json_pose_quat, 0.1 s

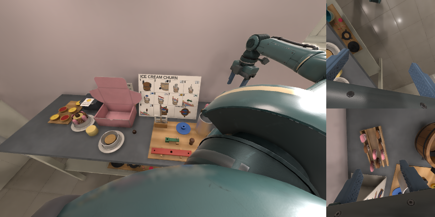R 194 -698 248, -1 0 -100, -89 46 1, 68. L 300 230 386, 0 0 -100, 0 100 0, 110. Base. Head -43 45. Camera 89 -56 580, 52 -49 -70, -69 -73 0
{"right": {"position": [0.194, -0.698, 0.248], "rotation": [0.001, 0.518, -0.855, -0.003], "gripper": 0.068}, "left": {"position": [0.300, 0.230, 0.386], "rotation": [0.002, -0.001, 1.000, -0.002], "gripper": 0.110}, "base": [0.000, 0.000, 0.000], "head": [-0.756, 0.780]}

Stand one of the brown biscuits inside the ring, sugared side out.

{"right": {"position": [0.194, -0.698, 0.197], "rotation": [0.001, 0.518, -0.855, -0.002], "gripper": 0.032}}
